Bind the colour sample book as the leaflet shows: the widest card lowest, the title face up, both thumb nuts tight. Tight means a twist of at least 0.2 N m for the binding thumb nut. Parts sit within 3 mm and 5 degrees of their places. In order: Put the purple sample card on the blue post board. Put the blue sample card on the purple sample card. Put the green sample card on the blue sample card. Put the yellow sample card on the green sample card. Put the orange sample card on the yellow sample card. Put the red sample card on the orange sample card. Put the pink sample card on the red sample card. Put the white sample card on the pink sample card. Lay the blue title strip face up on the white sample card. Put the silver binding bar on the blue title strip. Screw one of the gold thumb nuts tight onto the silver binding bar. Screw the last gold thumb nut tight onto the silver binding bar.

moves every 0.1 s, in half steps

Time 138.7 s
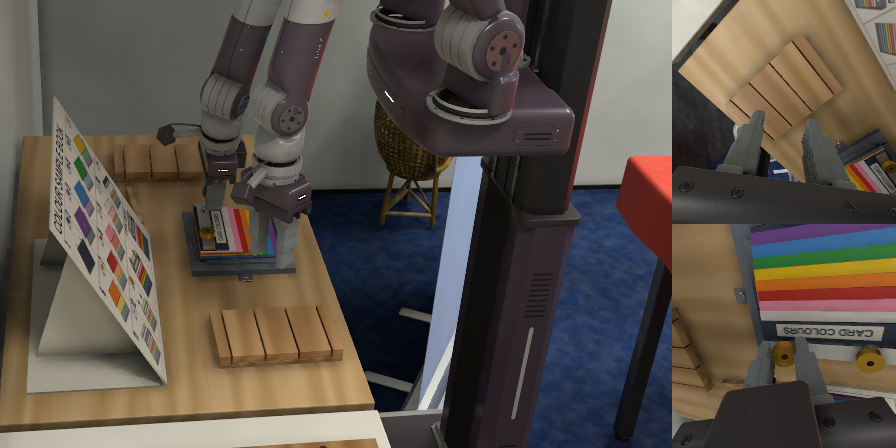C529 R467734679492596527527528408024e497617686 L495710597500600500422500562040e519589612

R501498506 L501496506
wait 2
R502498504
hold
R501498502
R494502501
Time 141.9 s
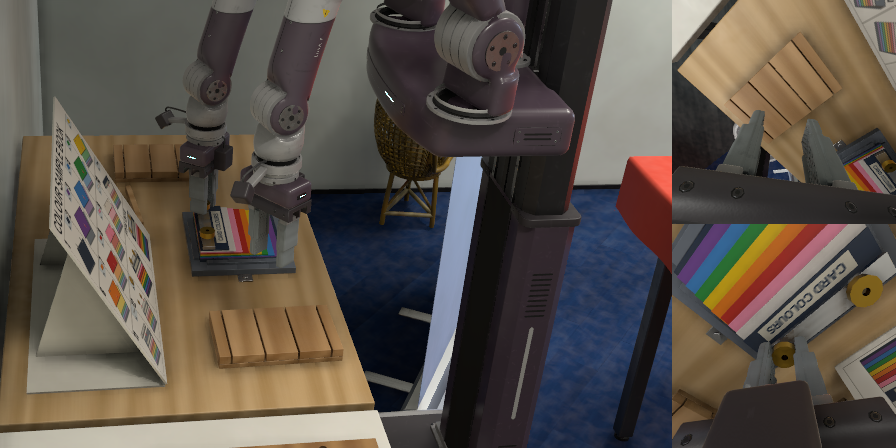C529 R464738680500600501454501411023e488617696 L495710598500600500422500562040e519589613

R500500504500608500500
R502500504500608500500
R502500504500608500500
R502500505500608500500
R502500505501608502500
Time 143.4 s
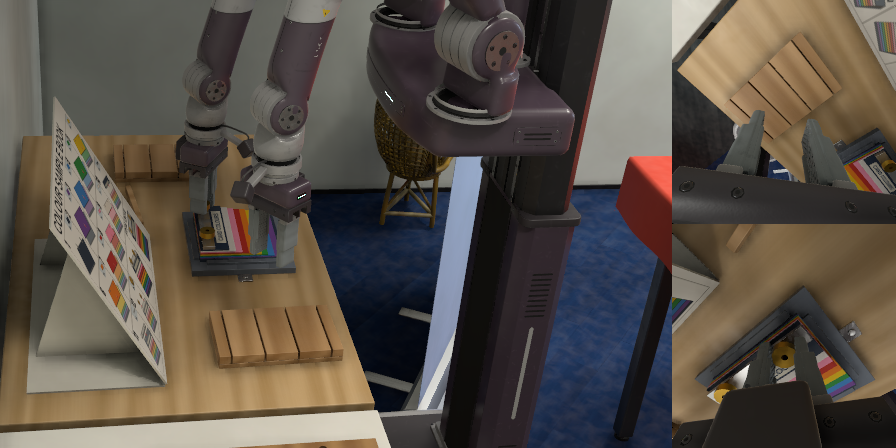C529 R463738680500600500541500591023e488617696 L495710598500600500422500562040e519589613

R503500503500610500500
R503500503500606500500
R502500504500608500500
R502498504500608500500
R502498504500608500500
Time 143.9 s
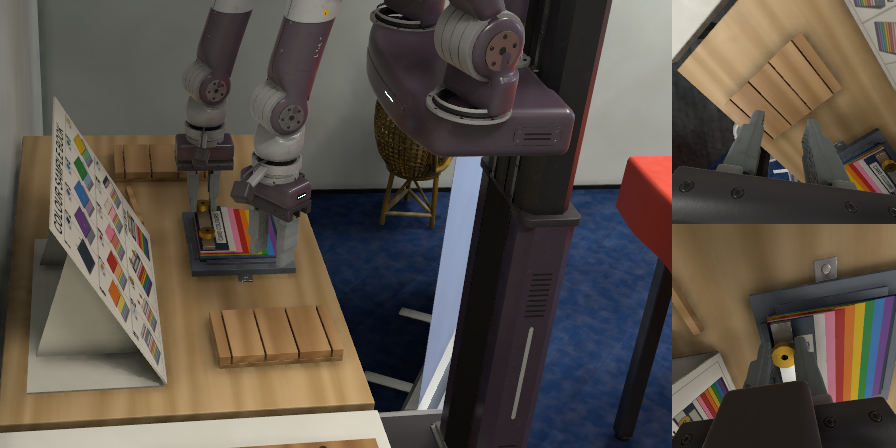C529 R464738680501600501599499512023e488617696 L495710598500600500422500562040e519589613

R502500504500608500500
R502498504500608500500
R502498504501600502500
R502498504501562502500
hold
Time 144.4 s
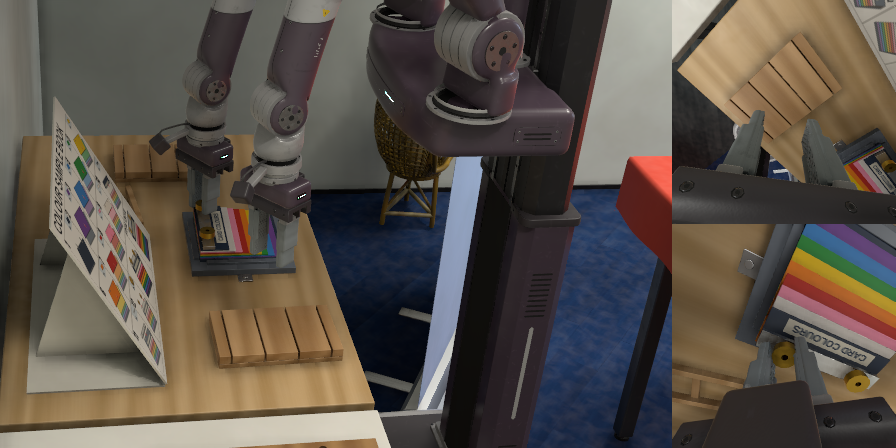C529 R464738680501600501572500430023e488617696 L495710598500600500422500562040e519589613

hold
hold
R502500504500496500515
R501500502500484500512
R498498501501448502500
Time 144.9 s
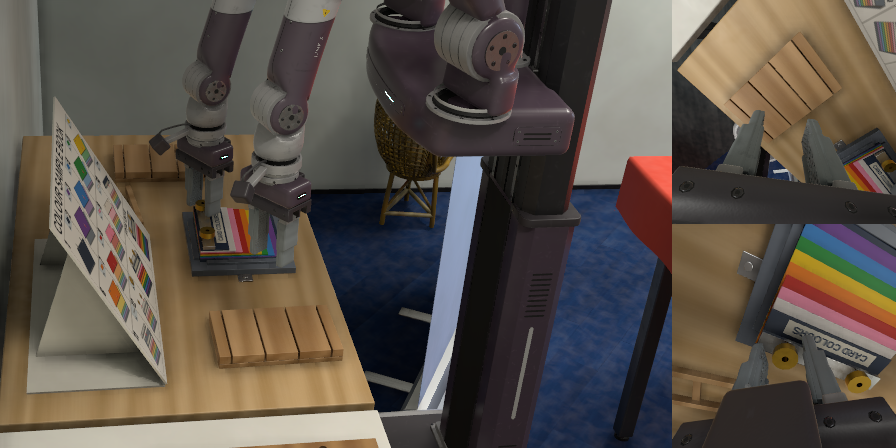C529 R464739680501600501574500433036e488618696 L495710598500600500422500562040e519589613

R501496502501410502500
R501498502500394500500
R501498502499390498500
R501498502500390500500
R501498502500392500500
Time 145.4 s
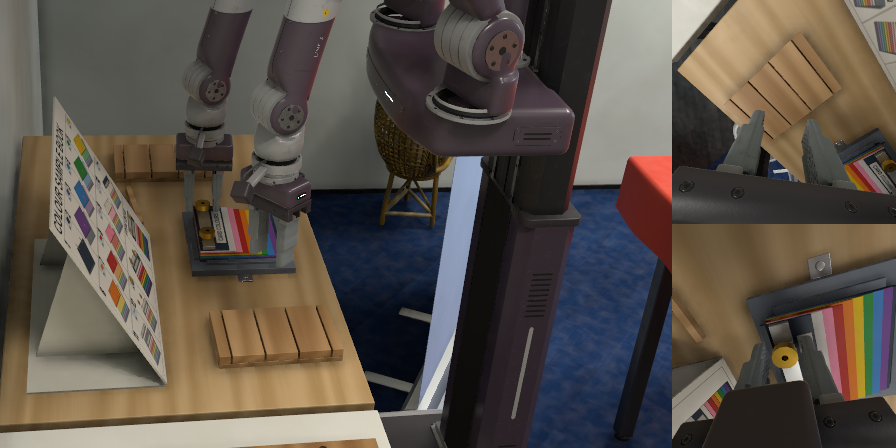C529 R463738680500600501597500523035e488617696 L495710598500600500422500562040e519589613

R503498501500392500500
R503498501500392500500
R501500502500392500500
R501500502500392500500
R501498502500392500500
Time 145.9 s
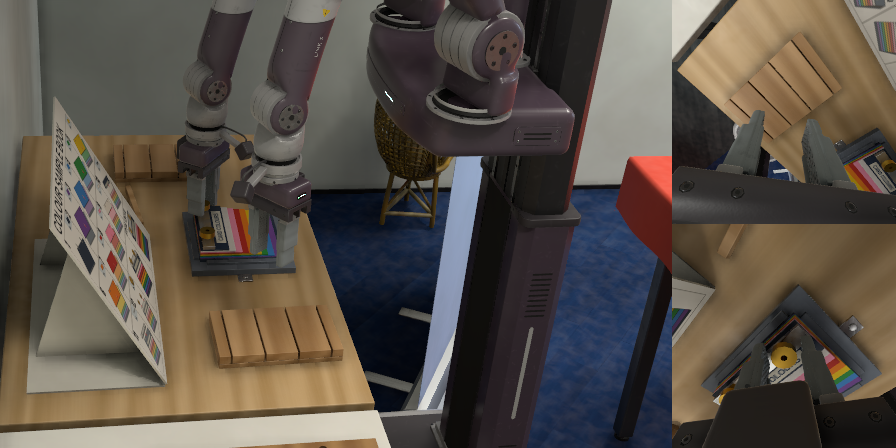C529 R463739680500600501530500595035e488617695 L495710598500600500422500562040e519589613

R501498502502390499500
R501498502502392499500
R503498503500392500500
R503498503500392500500
R501498502500390500500
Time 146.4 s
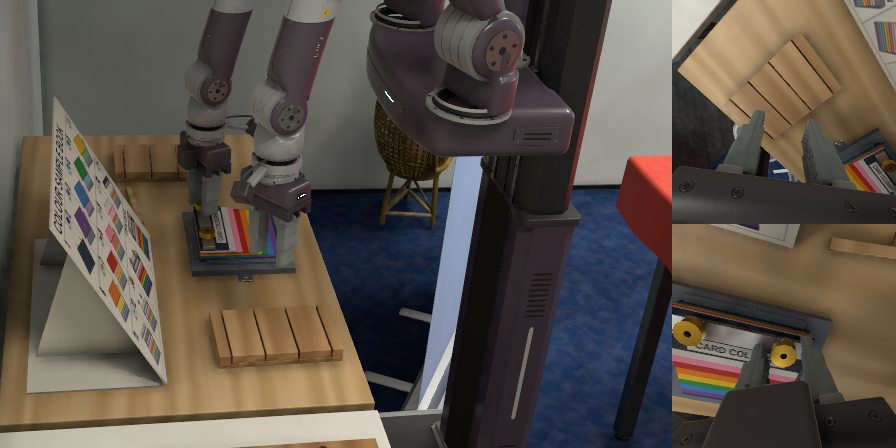C529 R464738680500600501432500574035e488617695 L495710598500600500422500562040e519589613

R501500502500392500500
R501500502502392499500
R501498502502392499500
R503498501500390500500
R503498501500392500500
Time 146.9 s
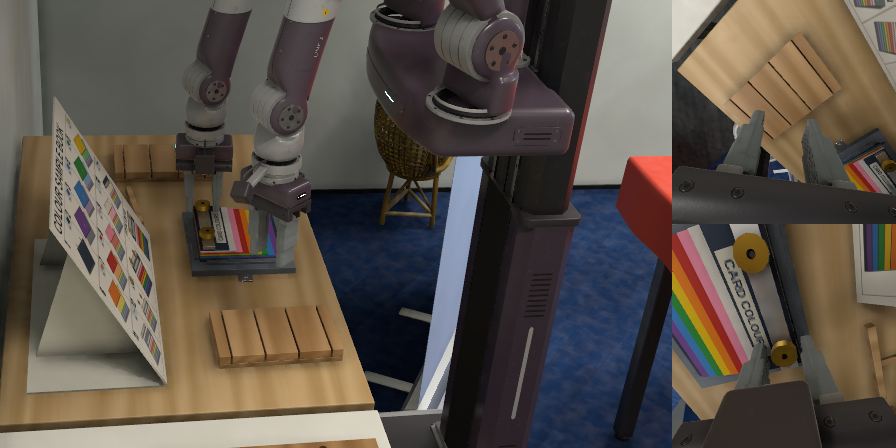C529 R463739680500600501402501478035e488617695 L495710598500600500422500562040e519589613

R501498502500392500500
R501498502500392500500
R502498504500392500500
R502498504500392500500
R501498502500398500478
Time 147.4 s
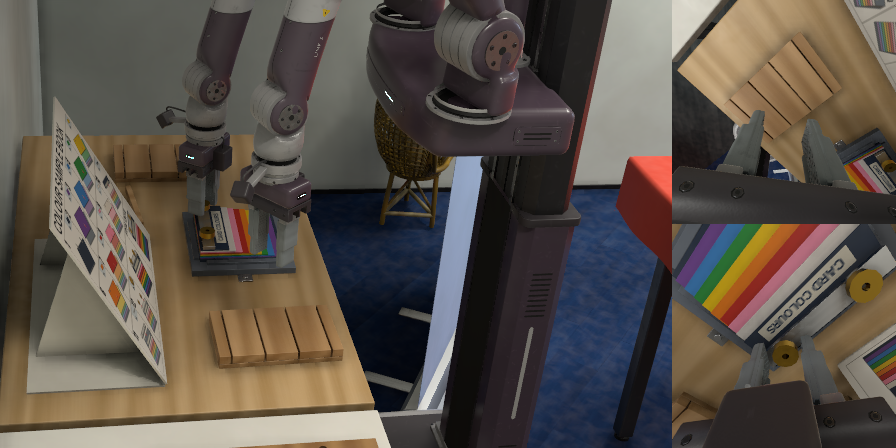C529 R463738680500600501470501405035e488617695 L495710598500600500422500562040e519589613

R503500501500434500500
R503500501500480500500
R503500503500540500500
R503500503498588501500
R503500503498606501500
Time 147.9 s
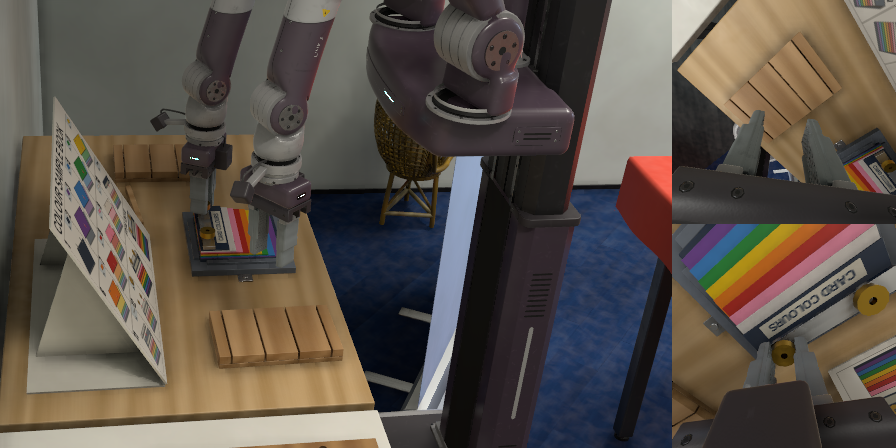C529 R463738680500600501467501406023e488617695 L495710598500600500422500562040e519589613

R503500503500610500500
R503500503500608500500
R503500503500610500500
R503500501498608501500
R503500501498608501500
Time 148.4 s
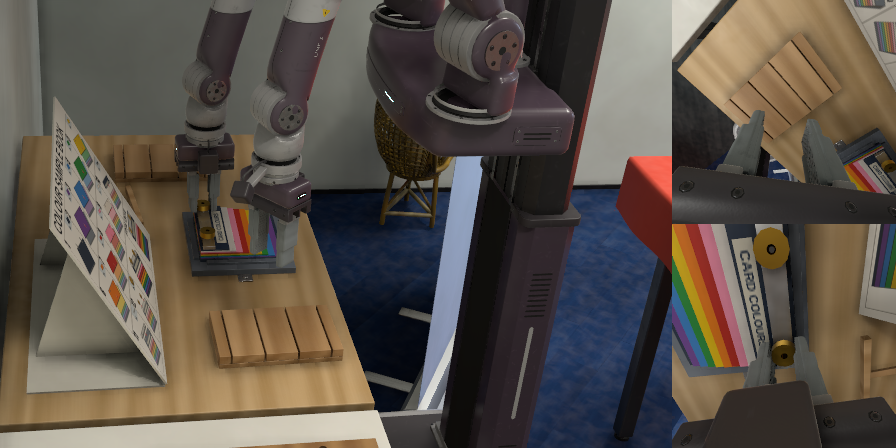C529 R463738680500600501402501482023e488617695 L495710598500600500422500562040e519589613

R501500502500608500500
R501500502500608500500
R501500502500610500500
R501500502500608500500
R501500502500608500500
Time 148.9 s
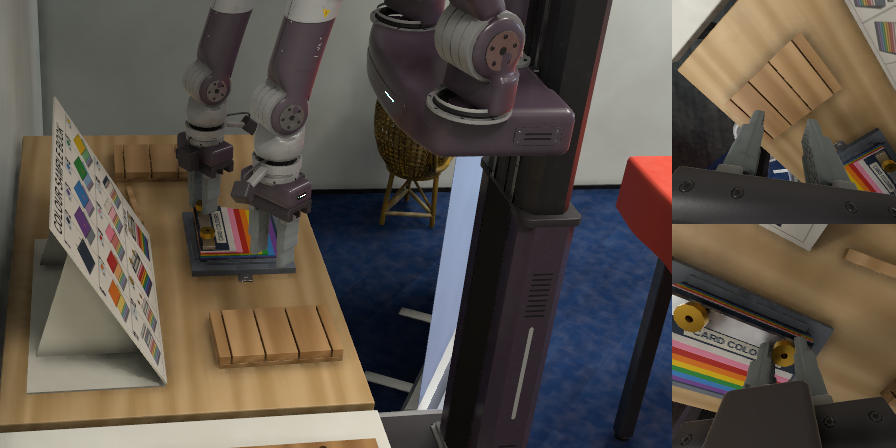C529 R464738680501600501435500576023e488617695 L495710598500600500422500562040e519589612

R499500503501610502500
R499500503501610502500
R499500503500610500500
R499500503500610500500
R500500504501608502500
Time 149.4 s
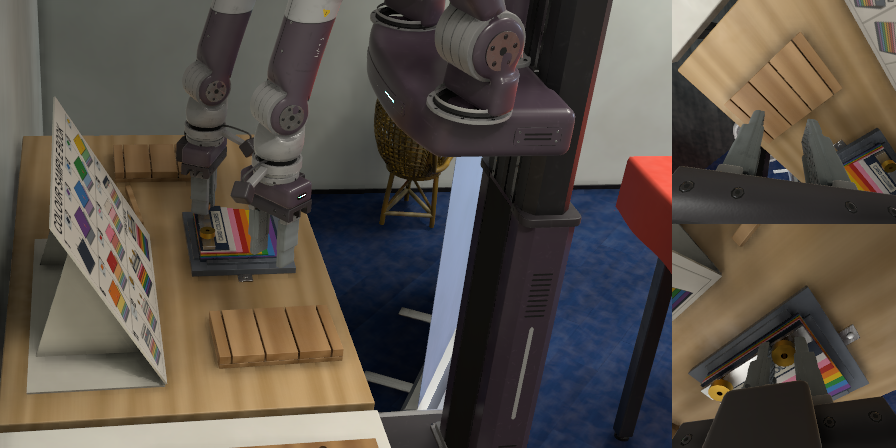C529 R464739680501600501534499594023e488617695 L495710598500600500422500562040e519589613

R500500504501608502500
R500500504500610500500
R500500504501610502500
R500500504501610502500
R501500506501610502500
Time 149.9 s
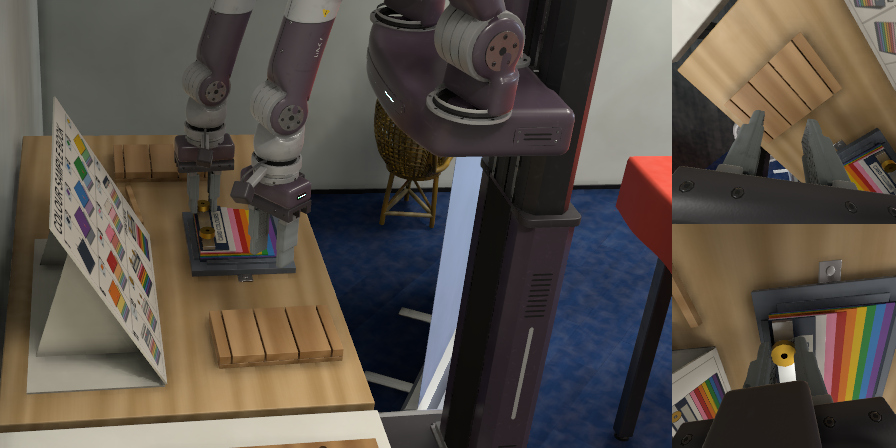C529 R464739679501600501598499518023e488617695 L495710598500600500422500562040e519589613

R501500506501610502500
R501500506501610502500
R502500505501602502500
R502500505501562502500
hold
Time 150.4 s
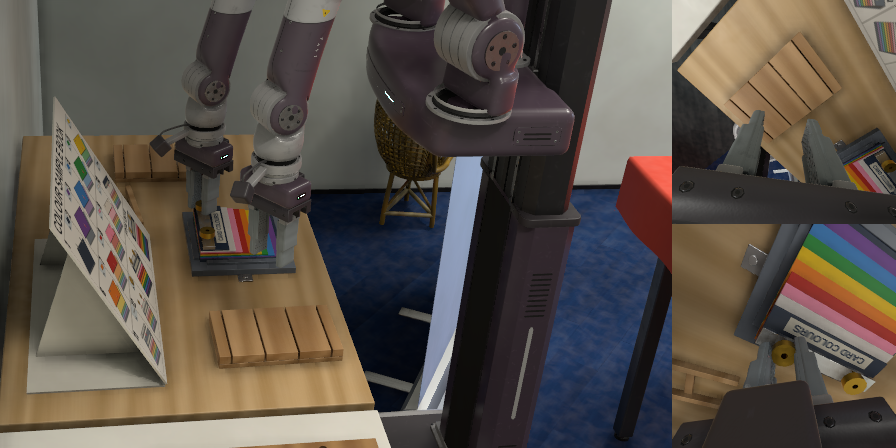C529 R463739679501600500576500435023e488617696 L495710598500600500422500562040e519589613

hold
R502500505500500500500
hold
hold
R502500505500496500515
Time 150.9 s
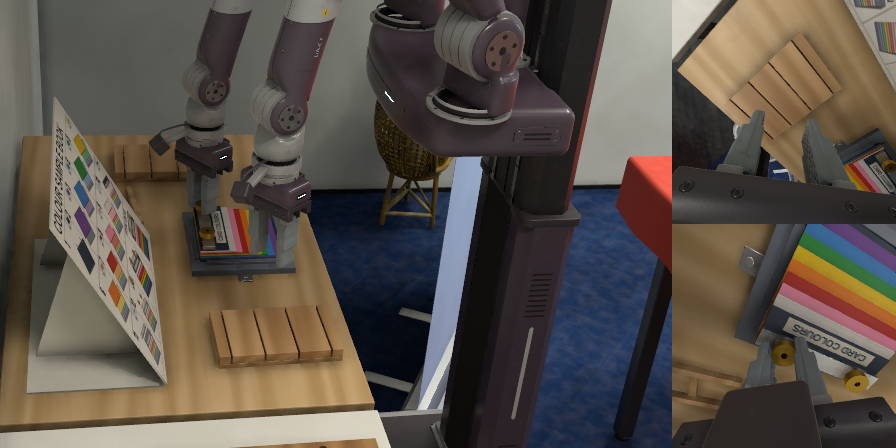C529 R463739679501600500575500433023e488617696 L495710598500600500422500562040e519589613

R502500505500484500512
R502498504501446502500
R501498502501410502500
R500498500500394500500
R500498500500390500500
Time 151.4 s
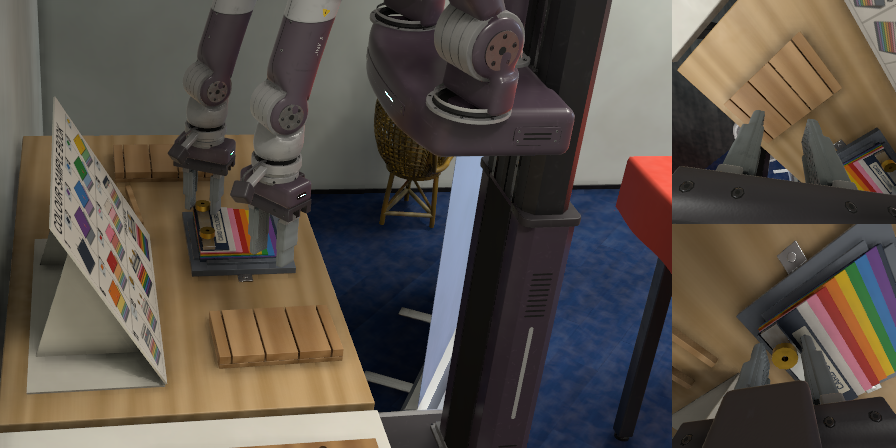C529 R463739680500600501599500487035e488618696 L495710598500600500422500562040e519589613

R501498502500392500500
R503498501500390500500
R503498501500390500500
R501498502500392500500
R501498502500392500500
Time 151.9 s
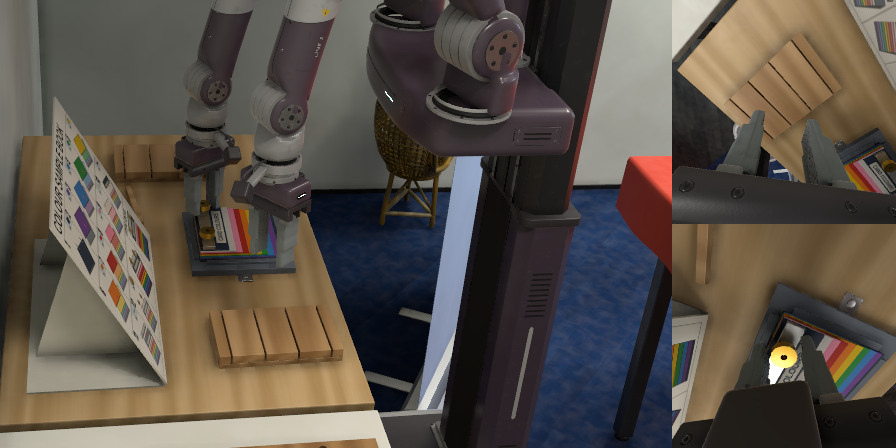C529 R463739680500600500561500579035e488617695 L495710598500600500422500562040e519589613

R501498502502390499500
R501498502502390499500
R501500502500392500500
R503500503500392500500
R503498503500392500500
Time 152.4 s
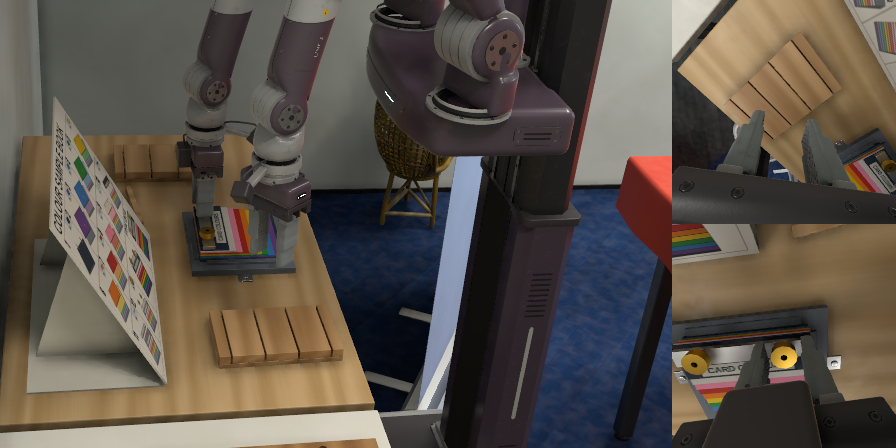C529 R464739680500600501463499593035e488617695 L495710598500600500422500562040e519589613

R501498502500392500500
R501498502500392500500
R501498502502392499500
R501498502502390499500
R501498502500392500500
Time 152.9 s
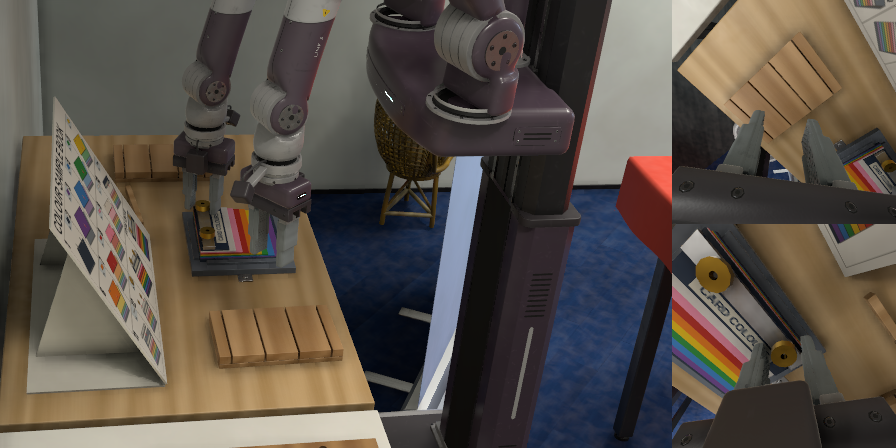C529 R463739680501600501401501514035e488617695 L495710598500600500422500562040e519589613

R501498502500392500500
R503498501500390500500
R503500501500392500500
R501498502500392500500
R501498502500390500500
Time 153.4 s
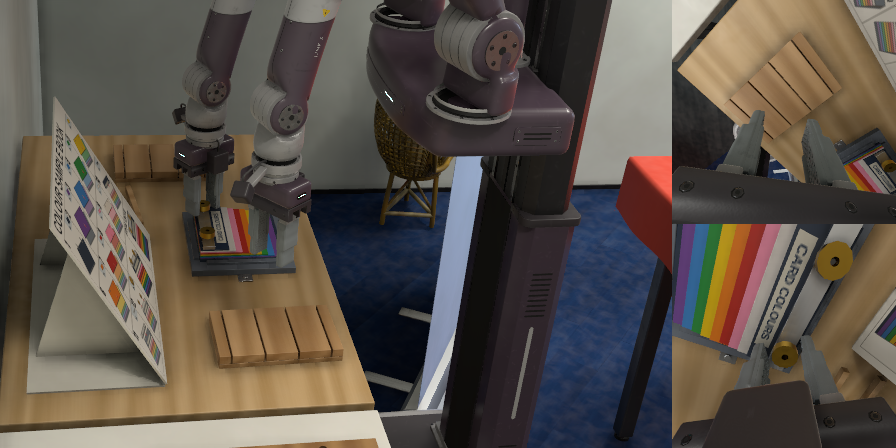C529 R463739680501600501438501422035e488617695 L495710598500600500422500562040e519589613

R501498502500390500500
R503500503500400500478
R503498503500436500500
R502498504500480500500
R502498504498538501500
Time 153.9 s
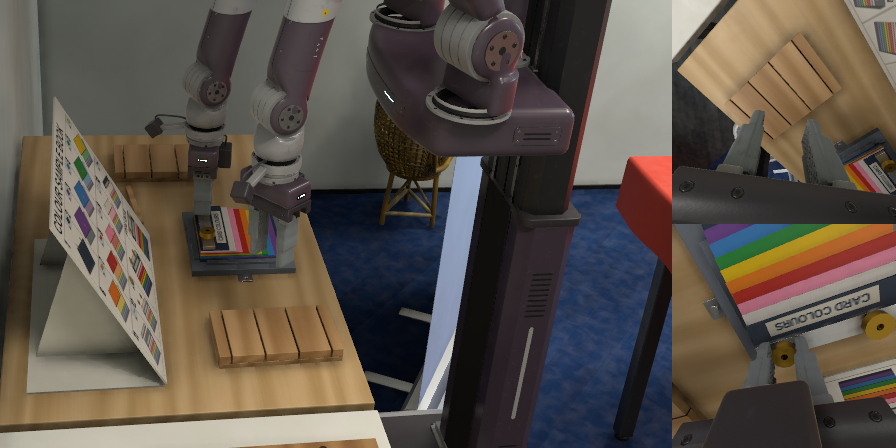C529 R463739680500600501504501400024e488617695 L495710598500600500422500562040e519589612

R502498504498586501500
R502498504500606500500
R502498504500610500500
R502498504500610500500
R501498502500610500500
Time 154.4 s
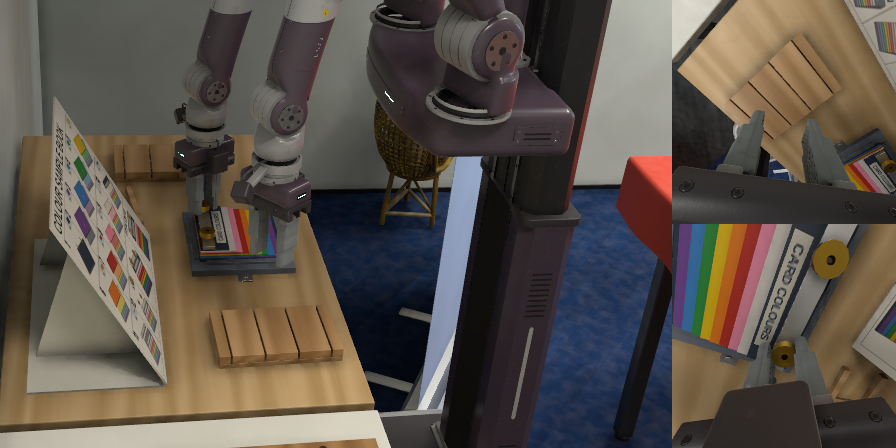C529 R463739680500600501428501431024e488617695 L495710598500600500422500562040e519589613

R501498502500610500500
R501498502500608500500
R501498502500608500500
R501498502498610501500
R501498502498608501500
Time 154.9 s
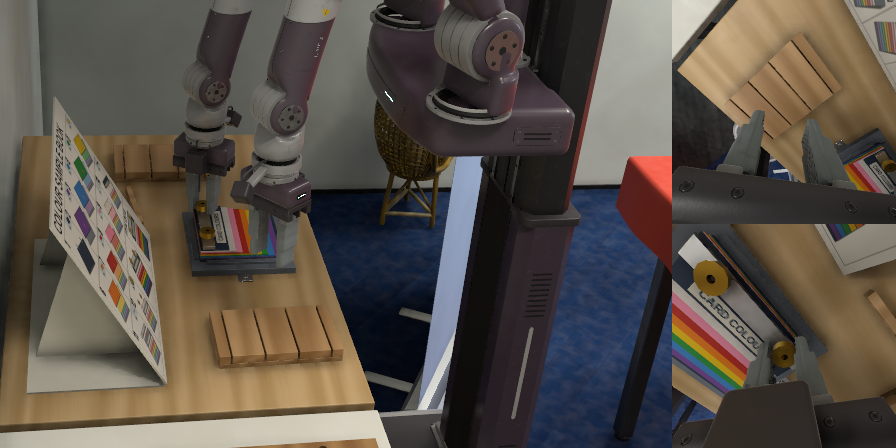C529 R464739680500600501407500538024e488617695 L495710598500600500422500562040e519589613

R501498502500608500500
R501498502500608500500
R501498502500610500500
R501498502500610500500
R502498504500608500500
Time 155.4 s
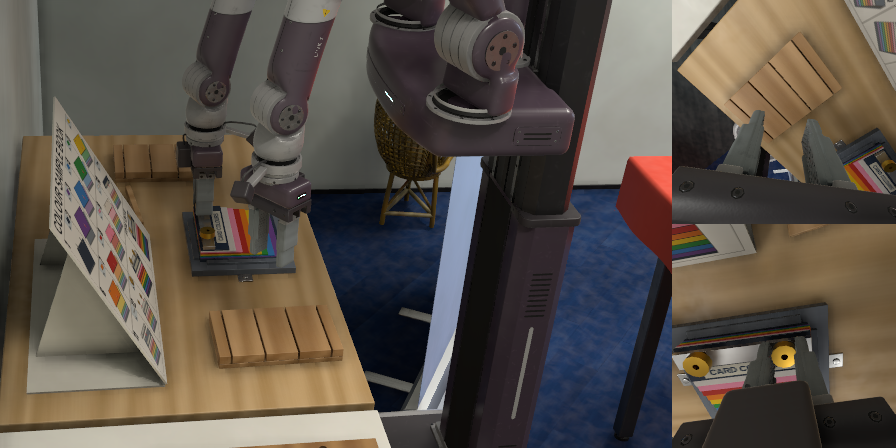C529 R464739680501600501487500599024e488618695 L495710598500600500422500562040e519589613

R502498504501608502500
R502498504501608502500
R502498504500610500500
R502498504498610501500
R502498504498608501500
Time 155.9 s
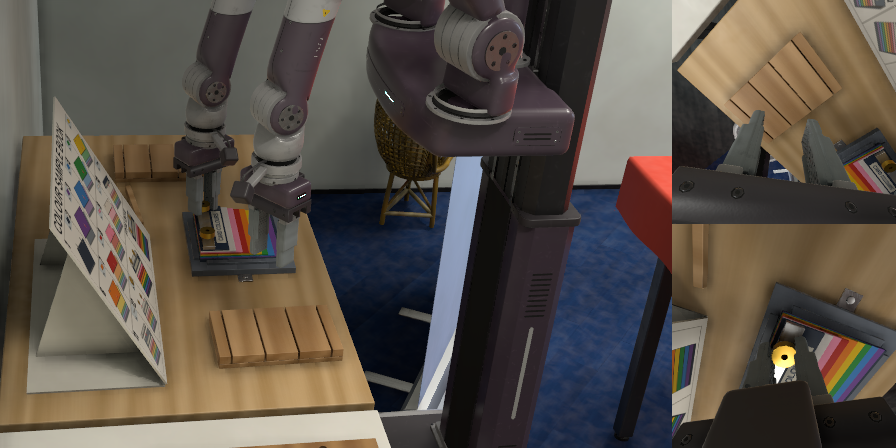C529 R464739680500600501579499561024e488618695 L495710598500600500422500562040e519589613

R502498504500608500500
R502498504500610500500
R501498502500610500500
R501498502500608500500
R501498502500600500500
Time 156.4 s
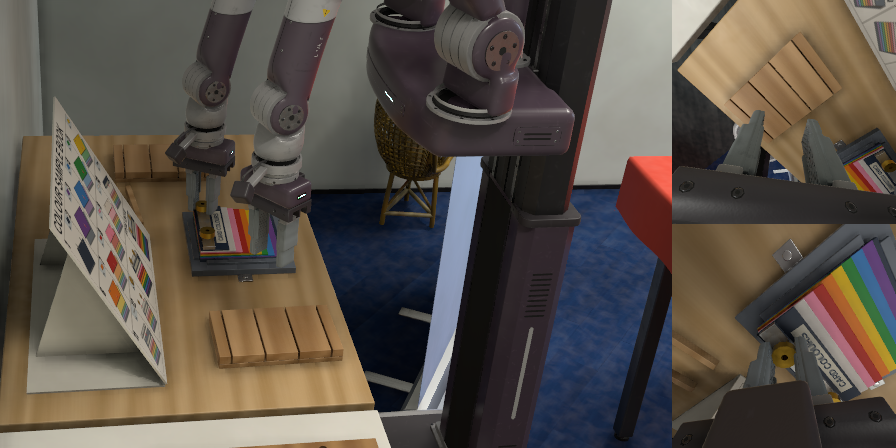C529 R464739680501600500593500463024e488618695 L495710598500600500422500562040e519589613

R501498502500564500500
hold
hold
hold
R501498502500496500514
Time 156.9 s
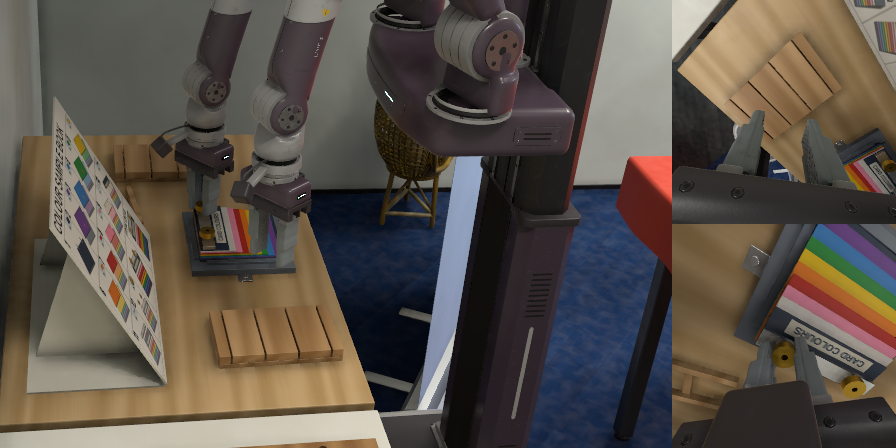C529 R464739680501600501579500439024e488618695 L495710598500600500422500562040e519589613

R501498502500486500512
R501498502500448500500
R502498504500410500500
R502498504500394500500
R503500501500392500500
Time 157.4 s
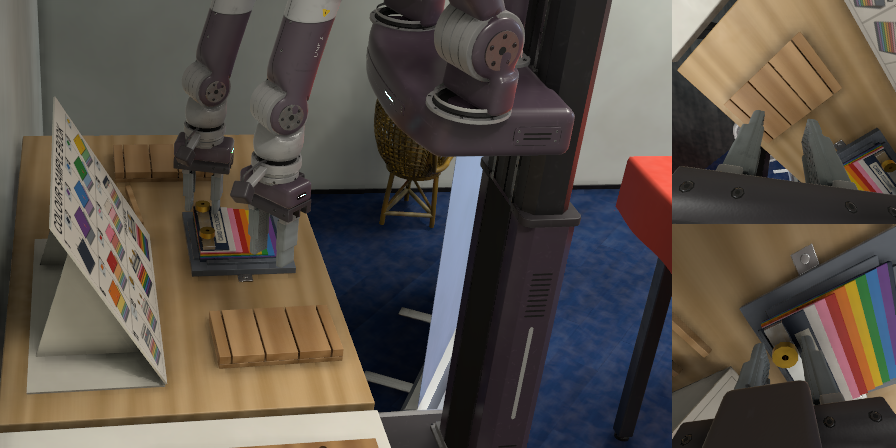C529 R463739680501600501600499503036e488618695 L495710598500600500422500562040e519589613

R503500501500390500500
R501498502500392500500
R501498502500392500500
R501498502500392500500
R501498502500392500500
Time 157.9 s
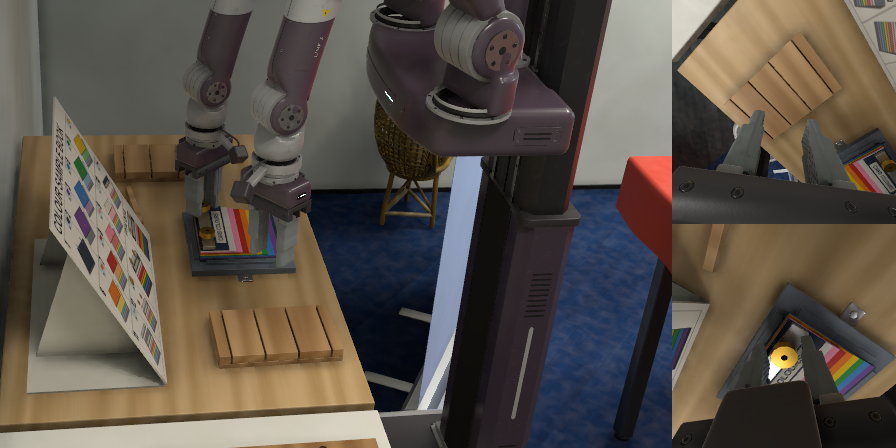C529 R463739680500600501548499588036e488618695 L495710598500600500422500562040e519589613

R501498502500390500500
R503498501500392500500
R503498503500392500500
R501498502502392499500
R501500502502392499500
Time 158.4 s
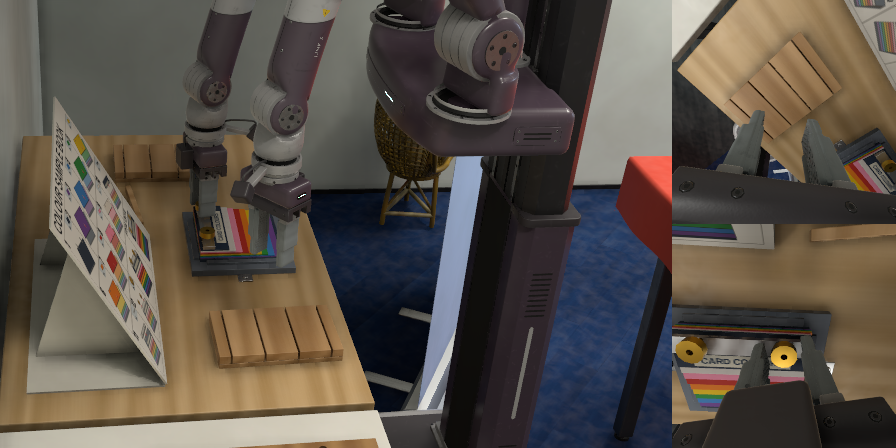C529 R463739680500600501448499585036e488617695 L495710598500600500422500562040e519589613

R501500502500392500500
R502498504500392500500
R502498504500392500500
R503498501500392500500
R503498501500390500500
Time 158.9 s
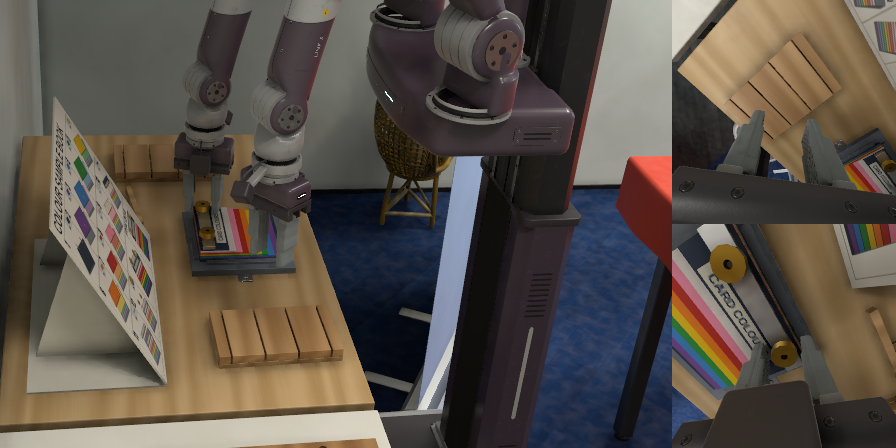C529 R464739680500600500400500498036e487617695 L495710598500600500422500562040e519589613

R501498502500392500500
R501498502500394500500
R501498502500390500500
R503498501500390500500
R503498501500392500500
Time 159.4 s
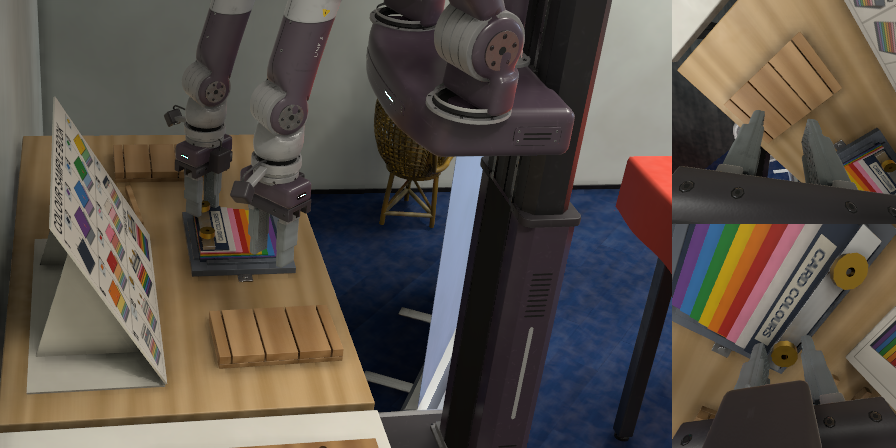C529 R464739680501600501452501413036e487617695 L495710598500600500422500562040e519589613

R501498502500392500500
R501498502500398500478
R502500504500434500500
R502500504500482500500
R502500504498540501500
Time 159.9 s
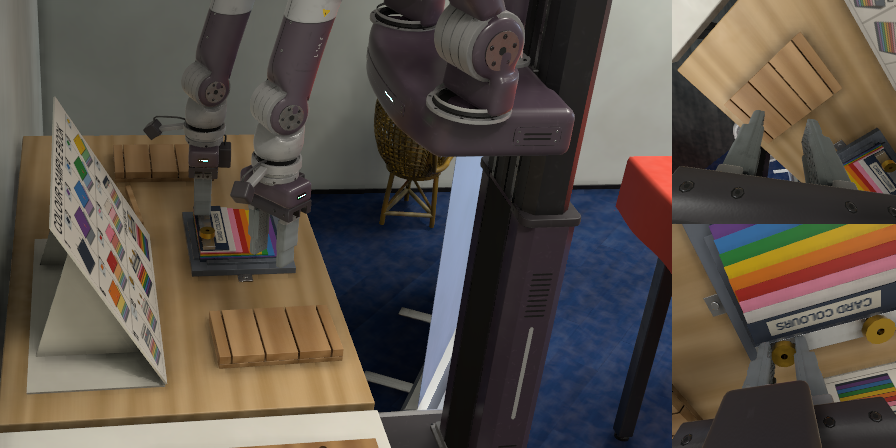C529 R463739680501600501504501400024e487618695 L495710598500600500422500562040e519589612

R502500504498586501500
R503500503500606500500
R503498503500610500500
R503498503500610500500
R501500502500610500500
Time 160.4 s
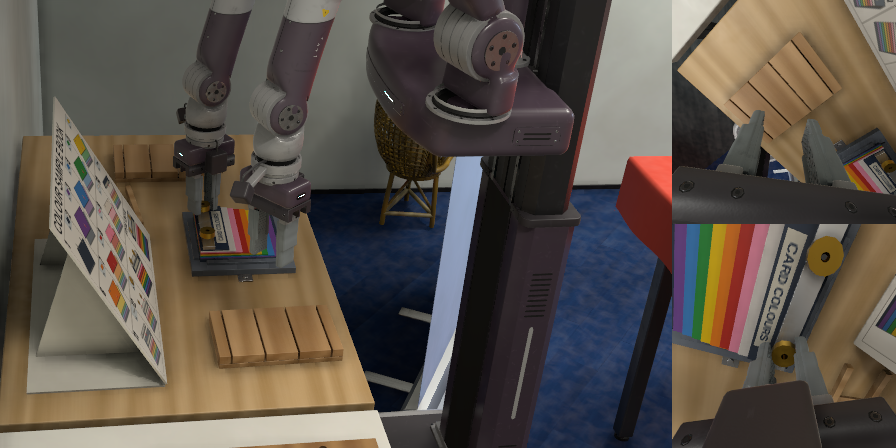C529 R463739680500600500418500443024e487617695 L495710598500600500422500562040e519589613

R501500502500608500500
R501500502500610500500
R501500502500610500500
R501498502500608500500
R501498502500608500500
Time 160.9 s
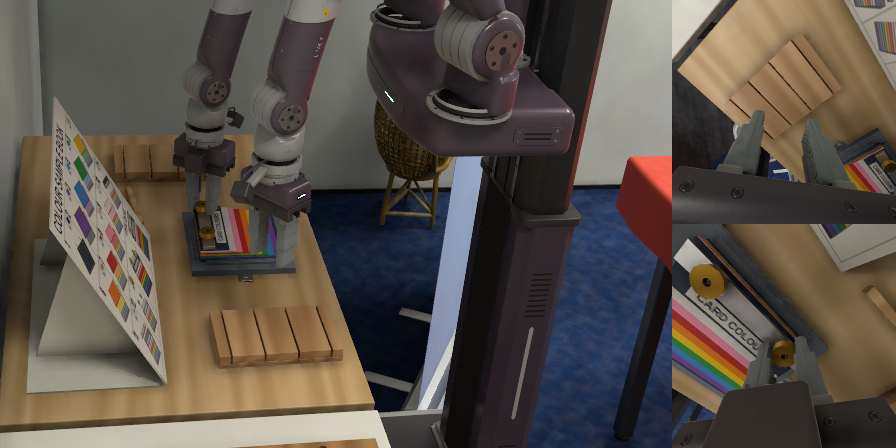C529 R464739680501600501409500542024e487617695 L495710598500600500422500562040e519589613

R501500502500610500500
R501500502500608500500
R501500502500608500500
R501500502501610502500
R501498502501608502500
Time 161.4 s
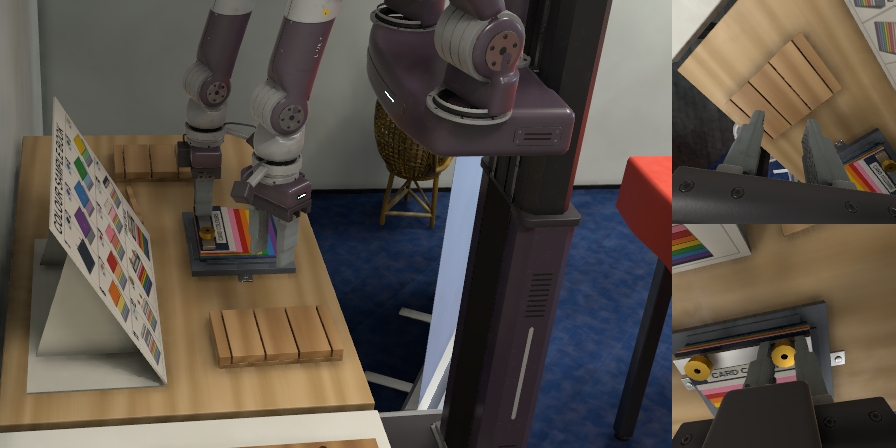C529 R464739680500600501492499600024e487618695 L495710598500600500422500562040e519589613

R501500502498608501500
R501500502498608501500
R501500502498608501500
R502500504498608501500
R502498504501610502500
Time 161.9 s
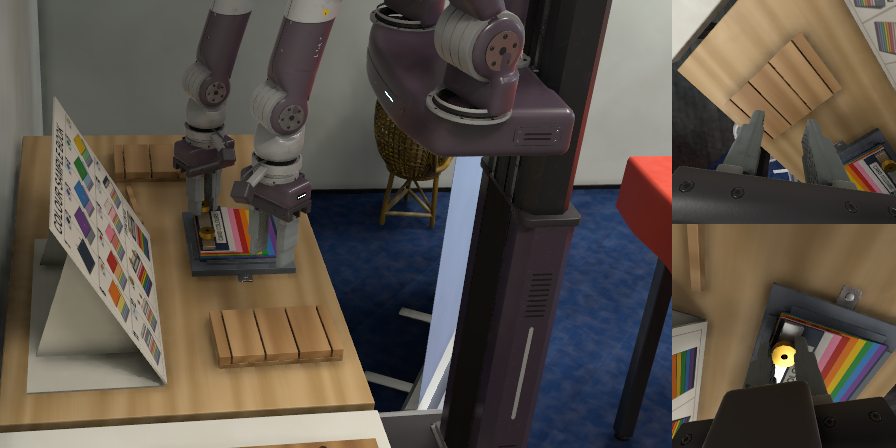C529 R464739680501600501582499557024e487618695 L495710598500600500422500562040e519589613

R502498504501608502500
R502498504498608501500
R502498504498610501500
R502500504501610502500
R502500504501602502500
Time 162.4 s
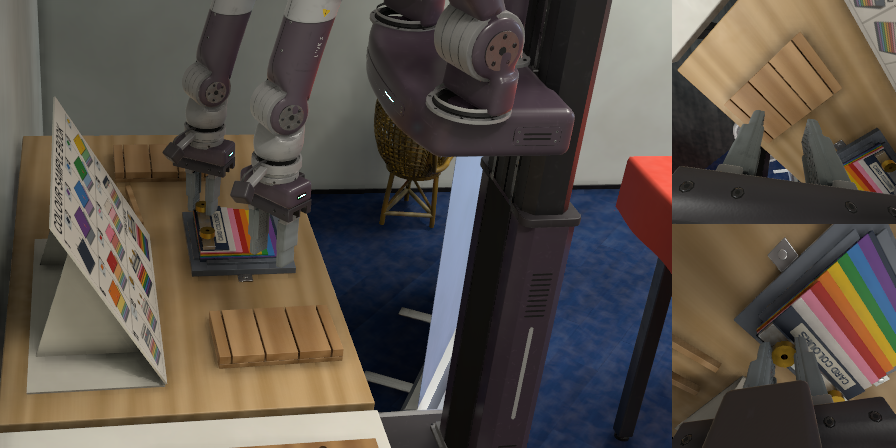C529 R463739680501600500591500459023e487618695 L495710598500600500422500562040e519589613

R502498504500562500500
hold
hold
R502498504500496500515
R502498504500486500512
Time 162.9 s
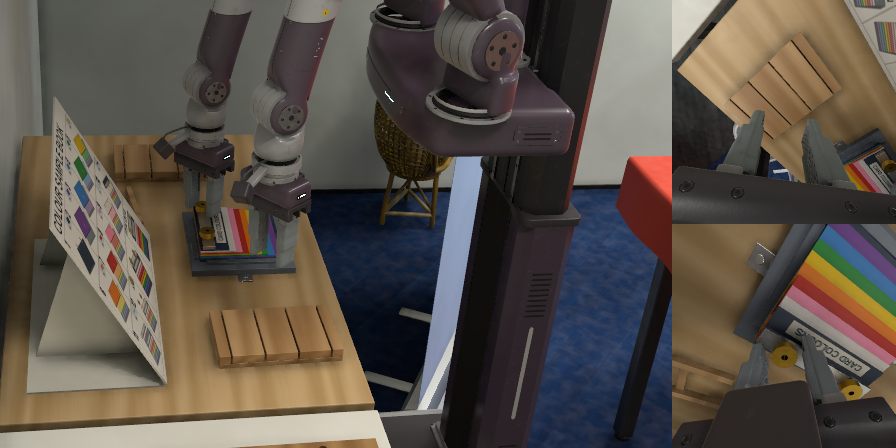C529 R464739680501600500583500445038e487618695 L495710598500600500422500562040e519589613

R501498502500450500500
R501498502500414500500
R501500502500400500500
R501500502500398500500
R501498502500398500500
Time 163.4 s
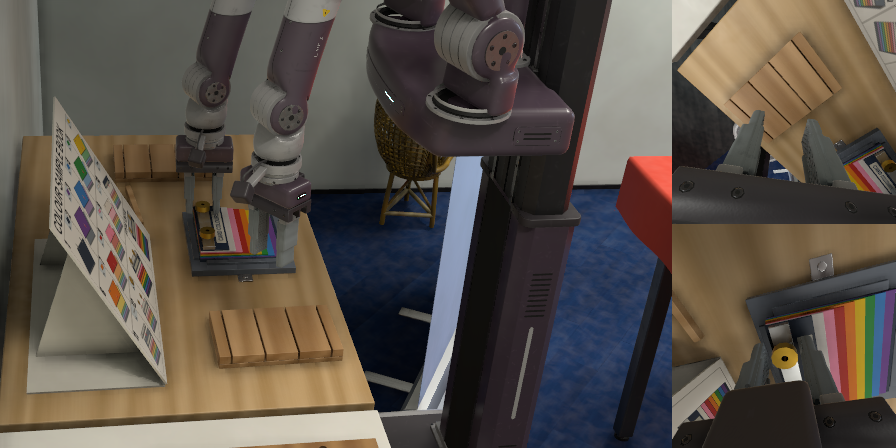C529 R463739680501600501597499525035e487618695 L495710598500600500422500562040e519589613

R503498501500398500500
R503498501500398500500
R501498502500398500500
R501498502500398500500
R501498502500398500500
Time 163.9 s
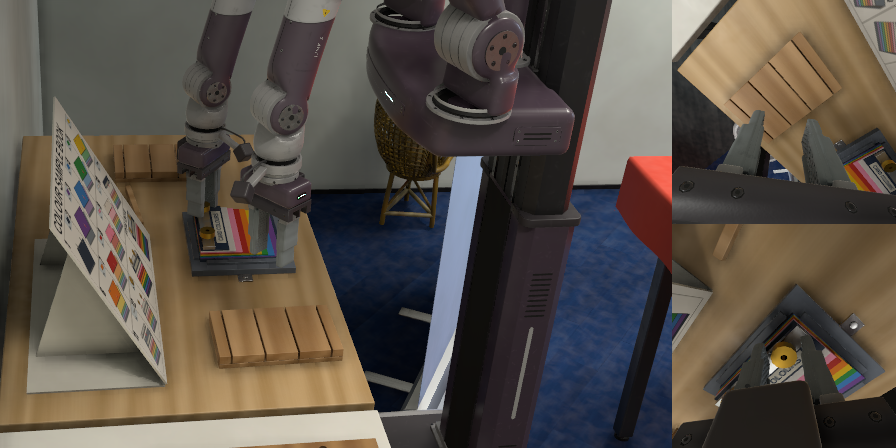C529 R464739680500600501534499594035e488618695 L495710598500600500422500562040e519589613

R501498502500396500500
R501498502500398500500
R503498501500398500500
R503498501500398500500
R501500502500398500500
